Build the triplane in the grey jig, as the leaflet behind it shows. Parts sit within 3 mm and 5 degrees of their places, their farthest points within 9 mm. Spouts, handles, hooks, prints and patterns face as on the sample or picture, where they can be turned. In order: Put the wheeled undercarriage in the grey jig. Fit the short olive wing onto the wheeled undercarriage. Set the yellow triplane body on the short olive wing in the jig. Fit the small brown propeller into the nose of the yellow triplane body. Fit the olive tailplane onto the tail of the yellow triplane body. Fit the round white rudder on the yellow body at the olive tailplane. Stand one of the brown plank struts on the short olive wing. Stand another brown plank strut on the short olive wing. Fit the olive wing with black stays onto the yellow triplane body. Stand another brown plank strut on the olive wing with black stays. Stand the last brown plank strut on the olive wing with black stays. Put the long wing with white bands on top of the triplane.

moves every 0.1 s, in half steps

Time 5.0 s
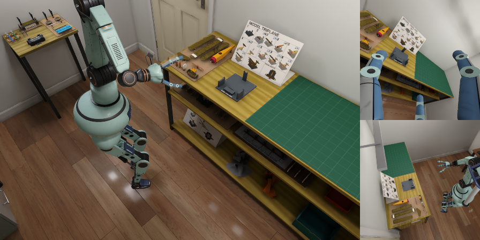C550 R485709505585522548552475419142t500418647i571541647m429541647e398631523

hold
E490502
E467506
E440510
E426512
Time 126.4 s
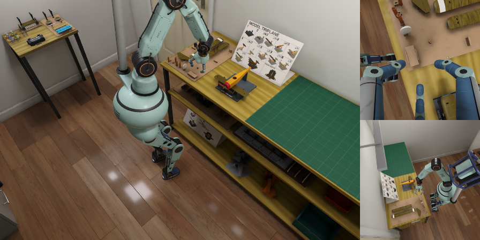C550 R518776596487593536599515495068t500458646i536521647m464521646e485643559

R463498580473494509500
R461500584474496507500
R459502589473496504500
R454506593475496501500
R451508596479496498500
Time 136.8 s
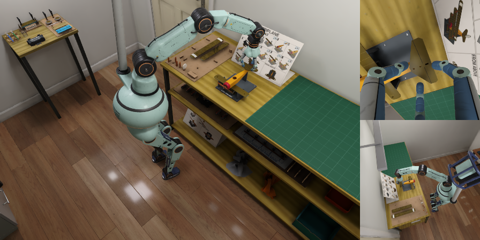C550 R598772589501600502598499481052t500467646i530517647m471517646e519679564

R495500502497514501500t500512500i490494500m510494500
R492500503497516501500t500512500i490494500m510494500
R492500503498514499500t500505500i495497500m504498500
R495500502500510500500t500508497i489494496m510494496
R497500501t500503500i496498500m503498500
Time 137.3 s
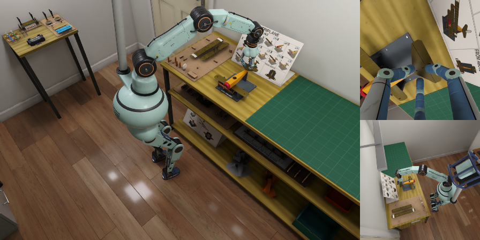C550 R596772589501600501596499470022t500481645i516509645m483510645e518678565

R500500500500502500500m502499501
R500500500t500505498i493496497m506497497
Rt500517492i479488487m521488488
Rt500498501i502501501m499501501
hold
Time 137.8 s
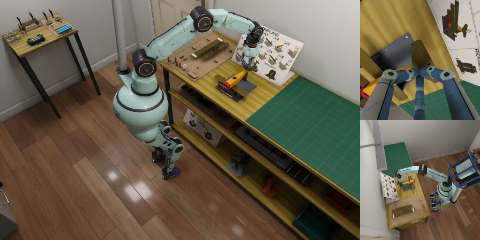C550 R596772589501600501595499470007t500487644i509505643m490506643e518678565

Rt500491504
Rm496502502
hold
R500502500
R500508500
R500516500
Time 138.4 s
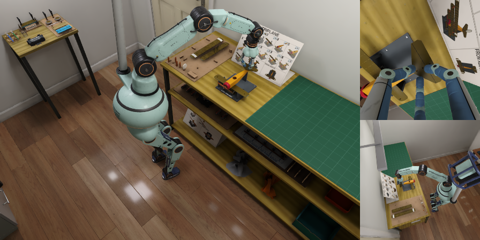C550 R596772589501600501595499470022t500481647i517509646m484509646e518678565

R500518500
R500516500
R500518500
R500522500
R500528500
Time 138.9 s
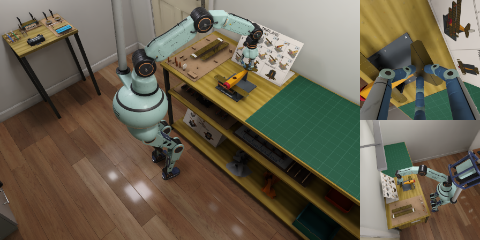C550 R596774589502600501595499470020t500481646i516509646m485508645e519679565

R500530500i499500500
Rt500504499i494497498m501499501
Rt500508497i489494495m504497499
R501510498t500509496i488493494m506496498
R502496496t500508497i492495496m503498499
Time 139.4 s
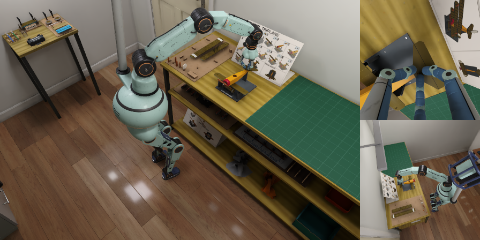C550 R596776589501600501595499470011t500484645i511507644m491505642e519680565

R501488498t500504499i496497498m501500500
R500480500t500495502i506504502m493504503
R500484500t500490504i511507505m490506505
Rm491505504
hold
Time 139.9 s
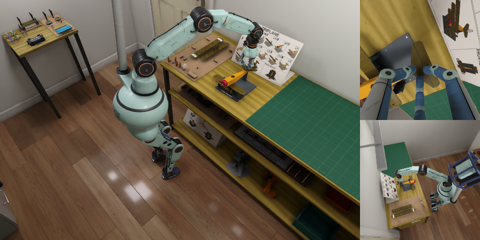C550 R596773589501600501595499470021t500481646i516509646m484509646e519678565

hold
Rm499501500
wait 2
R498486499t500489500i510506500m490506500
R493474496502498496500t500481500i517510500m483510500
R482468486503492490500
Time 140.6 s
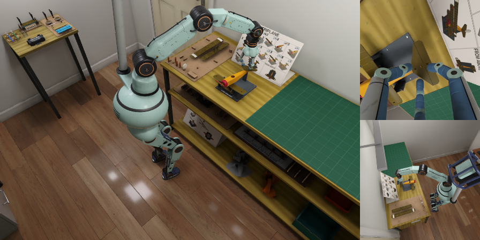C550 R596770589502600501596498470044t500469647i526515647m474515647e517675565

R467470476501486485500
R452474466501482480500
R440482460502478479500
R432488454501474480500
R428494452498470483500
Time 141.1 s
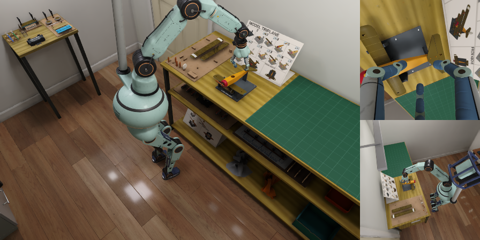C550 R583764579520598505597481488064t500460647i534520647m465520646e501654559

R429502454494470490500
R434508457493472496500
R449518467493476501500
R464526477495482502500
R481530488
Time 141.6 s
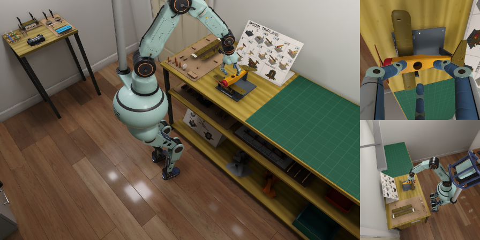C550 R568767569524597505596476513064t500460647i535520647m465520646e492646554

R493526496499498502500
R498516499
hold
hold
hold
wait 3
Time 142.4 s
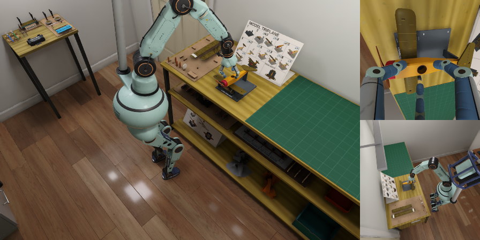C550 R567771569523597505596476513064t500460647i535520647m465520646e493647555

R502512501
R502524501
R502530501
R500530500
R500526500
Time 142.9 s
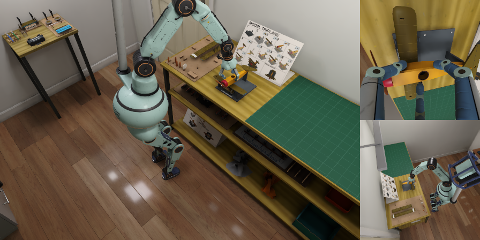C550 R568777569523597505596477514064t500460647i535520647m465520646e497650555

R500520500
hold
hold
R500500500
Rt500512500i489494500m510494500
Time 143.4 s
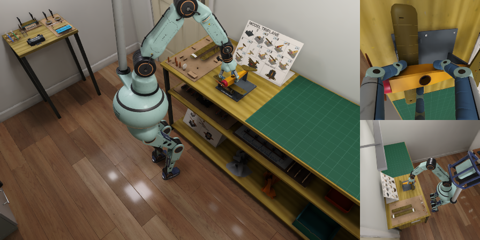C550 R568779569523597505596476513064t500460647i535520647m465520646e499652556

hold
Rt500502499i498499499m501499500
Rt500503498i496498498m505497498
Rt500506497i492496496m510494496
Rt500507498i491495497
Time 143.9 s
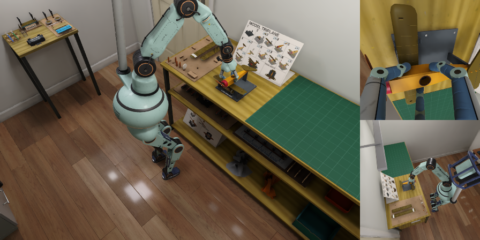C550 R568779569523597505596476513046t500470646i526514645m471517646e499652556

Rt500507499m510494497
Ri493498499m511494497
Rt500505499i494500499
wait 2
R500494500i493501499
R503490499502498501500
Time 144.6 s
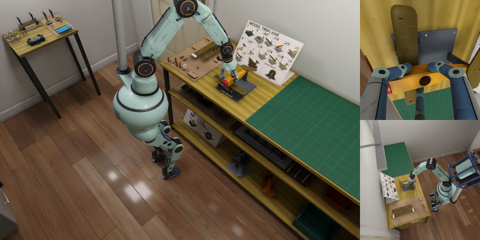C550 R568779569523597505596477514044t500472646i525513646m471517646e498651556

R503492499504498500500
R504496497504498500500
R504498497504498500500
R504498497504496500500i493502498m510493497
R504498497504496500500
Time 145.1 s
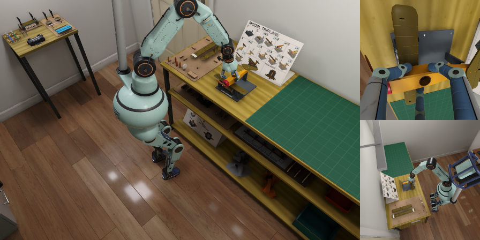C550 R569778568523597510596476515044t500472646i524514646m470517647e499651554

R504498497504498500500
R503498499504498502500i495497498m511494497
R503496499504498502500
R504496497504498500500
R504498497504496500500i494499498
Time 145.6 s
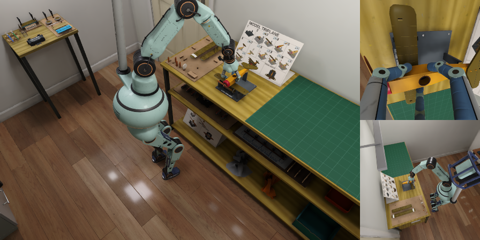C550 R570777568522597514596476516043t500472646i524512645m470517647e499651553

R504498497504496500500
R504498497504498500500i494500498
hold
hold
Ri494501498
hold
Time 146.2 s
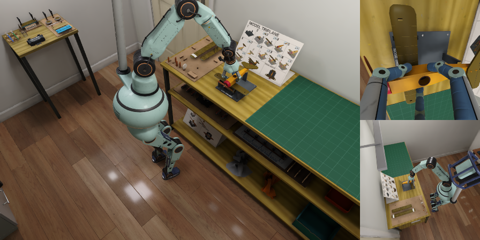C550 R570777568521596517596476517043t500472646i524512645m470516647e500652552

hold
hold
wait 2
R499500502498502499500
R499502502
R499504502
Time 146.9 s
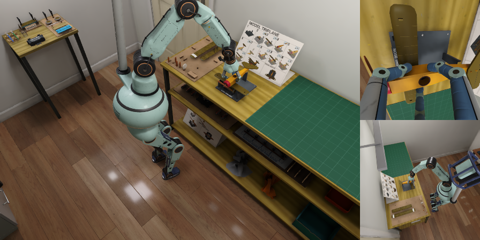C550 R570777568522596516596476517043t500472646i524512645m470516647e500652552

R500508500
R501510498
R501510498i493502499
R498510499
R500508500
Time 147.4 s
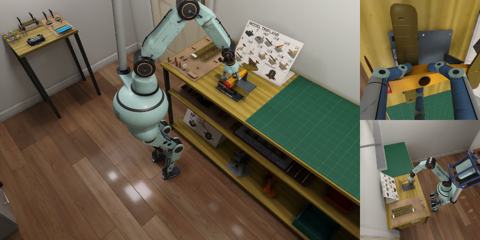C550 R570780568522596516596476517043t500472646i524513645m470517647e501653552

R500506500
R500506500m511493496
R500504500
hold
hold
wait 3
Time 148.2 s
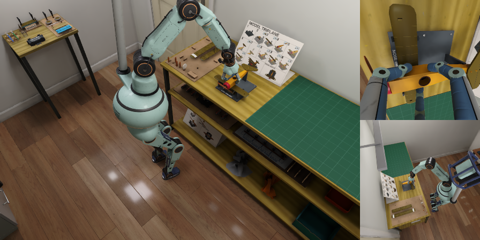C550 R570781568522596516596476517044t500473646i524512645m469517647e502654552

R500502500t500502499i496501499m505496498
Rt500499500i499500500m501500500
Rt500498500i502501500m498501500
Rt500496500i504502500m497502500
Rt500490501i508506501m494504500
Rt500489501i508507501m495503500
Rt500493501i506505501m500501500
Rt500498500m502499500
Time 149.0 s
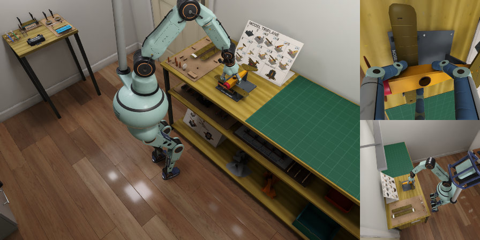C550 R570781568522596516596476517063t500461647i533519646m464521647e502654552

hold
hold
R500486500
R500472500
R504460502500498500500
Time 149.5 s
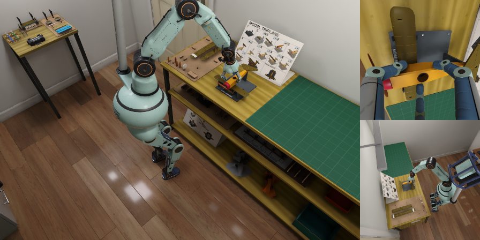C550 R570778568522596516596476517062t500461646i534519647m466520647e500652552

R508454506499494497500
R521456515498486495500
R532464525497480492500t500506500i495497500m505497500
R543472534496474491500t500512500i490494500m511494500
R548480538495468493500t500512500i490494500m511494500
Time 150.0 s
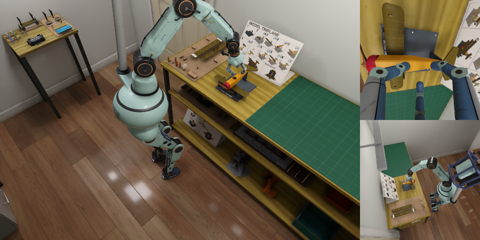C550 R578767574525595517590471534046t500469647i527516647m473516647e497650553

R551488540495466493500t500512500i489494500m511494500
R553494541494466495500t500512500i489494500m511494500
R551500537493468496500t500511500i489494500m510494500
R547506535494470499500t500507497i490495496m510494495
R538516531495476502500t500503500i496498500m504498500
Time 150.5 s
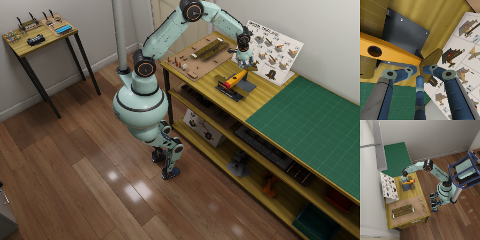C550 R591767584522596518574472561012t500485645i512507645m488507645e506658557

R529526522496484503500t500508496i489494494m511494494
R515528510498490499500t500500502i501500502m499500502
R504524505t500507497i491494495m509495495
R499514502t500496502i504502503m496502503
R500506500i505503502m495503502
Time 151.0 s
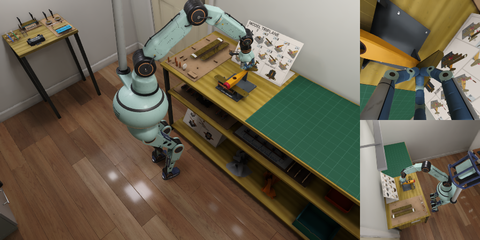C550 R594773587520596518570473565005t500488645i509505645m492505645e511664559

hold
hold
hold
hold
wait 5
R500502500503500504500
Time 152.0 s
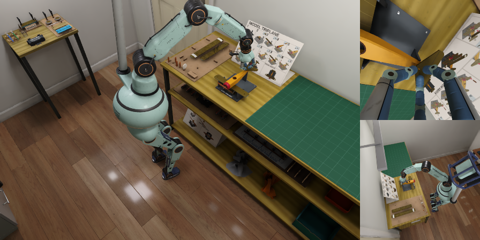C550 R594773587520596518571473565014t500485646i513507646m487508646e511664559

R501506498506500505500
R501508498506500505500
R501508498504500505500
R500508500503500504500
R500510500
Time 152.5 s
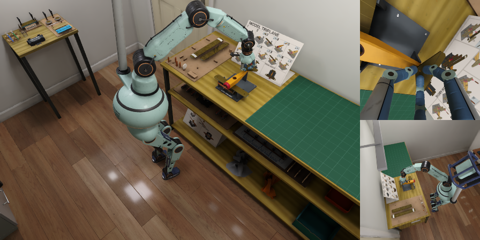C550 R594774586516596522572473564014t500485646i513507646m487508646e513667558

R500512500
R500512500m500499501
Ri499500500
Rt500499501
hold
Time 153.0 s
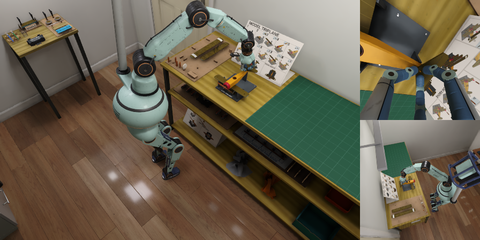C550 R594775586517596522572473564012t500487646i513508646m488508646e513667558

Ri499499501m499499501
Rt500498502
hold
Rt500497502
R499512502i500499500
hold
Rt500496501
R499512502498500499500
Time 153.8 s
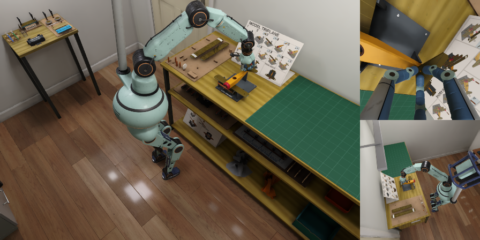C550 R594775586517596522572473564012t500487646i512508647m488508647e513667558

R499512502496500498500t500495502m498499501
R499512502495500497500i500499500
R499512502495500497500t500495502m498499500
R499512502496500498500
R499512502498500499500i501499500
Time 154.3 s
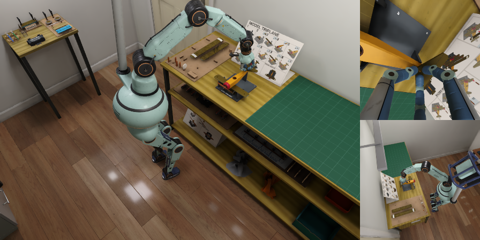C550 R594775587519596519571473565012t500486646i512507646m488507647e512666559

hold
R500506500
R500500500t500494503
R500492500i501499501m499500501
R498488499i500501500m500501500
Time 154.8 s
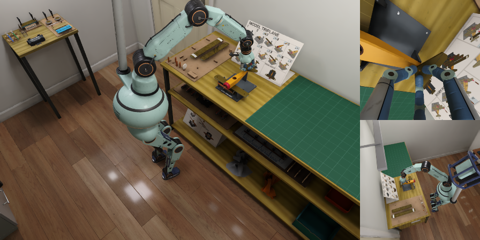C550 R594774587519596519571473565015t500483648i513506647m486506647e511665559

R498490499t500499500m501501500
Rt500503499
Rt500504498
hold
Rt500502499
hold
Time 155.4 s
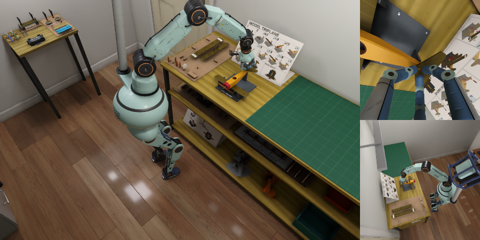C550 R594773587519596519571473565013t500485647i513507646m487507647e511665559

hold
R497484501t500497500i503502500m498501500
R491468504499496497500
R473458509498488495500i502501500
R454460515498480490500m499501500
